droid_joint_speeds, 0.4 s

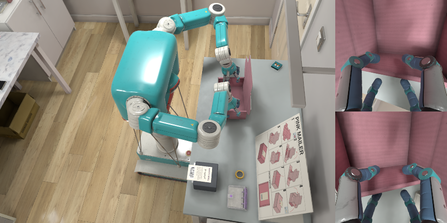R joints 88 30 -86 103 -110 75 -47, 449 -29 875, 29 5 -95, 75 -63 20, 56, tips 0 -35 123, 35 0 123, 0 35 123, -35 0 123. L joints 67 55 -68 124 -119 87 -47, 430 192 877, 31 2 -95, -60 -77 -21, 56, tips 0 34 123, 35 0 123, 0 -35 123, -35 0 123. Torso joints 415. Base. Camera 425 -821 2160, -21 49 -85, 97 21 -12

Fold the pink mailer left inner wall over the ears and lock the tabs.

[0.06, 0.06, 0.09, -0.04, 0.24, 0.05, -0.17, 0.44, 0.000, -0.018, 0.001, 0.018, 0.000, 0.000, 0.000, 0.015, 0.000, -0.018, 0.000, -0.001, 0.09, 0.03, 0.09, -0.02, 0.24, 0.06, -0.04, 0.44, 0.000, 0.019, 0.000, 0.017, 0.000, 0.000, 0.000, -0.018, -0.001, -0.017, 0.000, 0.000, 0.000, 0.000, 0.000, 0.000]
